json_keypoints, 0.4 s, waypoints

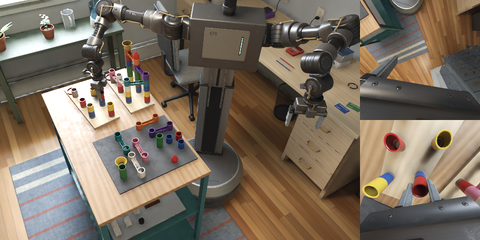R 130 -668 102, 0 0 -100, -99 10 0, 35. L 539 329 419, 1 0 -100, 0 100 0, 110. Base. Camera 1524 -93 1368, -70 -6 -71, -11 99 3
{"right": {"points": [129.3, -667.5, 221.9, 156.7, -670.7, 102.0, 102.4, -665.1, 101.8]}, "left": {"points": [537.8, 328.8, 539.0, 539.1, 394.0, 419.2, 538.7, 264.0, 418.9]}, "base": [0.0, 0.0, 0.000]}

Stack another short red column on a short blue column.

{"right": {"points": [128.8, -667.7, 205.8, 139.4, -669.2, 85.9, 118.6, -667.0, 85.8]}, "left": {"points": [537.7, 328.2, 539.0, 539.1, 393.6, 419.3, 538.7, 263.6, 418.8]}, "base": [0.2, 0.0, 0.000]}
